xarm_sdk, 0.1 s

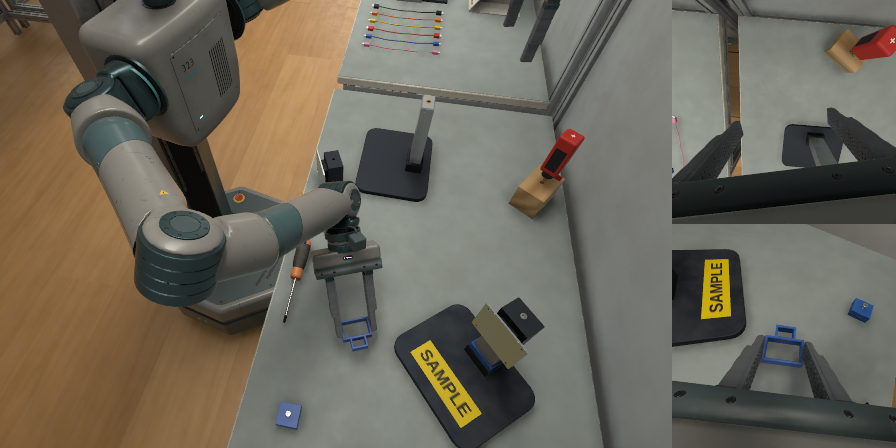R 635 -338 48, 41 -58 -71, -82 -58 0, 58. L 747 332 323, 0 0 -100, 43 -91 0, 128. Base. Camera 712 -632 850, -22 52 -83, 92 40 1
right.set_servo_cartesian([635.4, -338.3, 47.5, 180.0, -44.8, -54.8])
right.set_gripper_position(385)
left.set_servo_cartesian([747.4, 332.1, 322.6, 179.8, -0.2, 25.2])
left.set_gripper_position(850)
base.move(0.0, 0.0, 0.0)

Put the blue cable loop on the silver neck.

right.set_servo_cartesian([632.6, -296.8, 91.5, 179.9, -44.8, -47.8])
right.set_gripper_position(319)
left.set_servo_cartesian([747.4, 332.5, 322.4, 179.8, -0.2, 25.2])
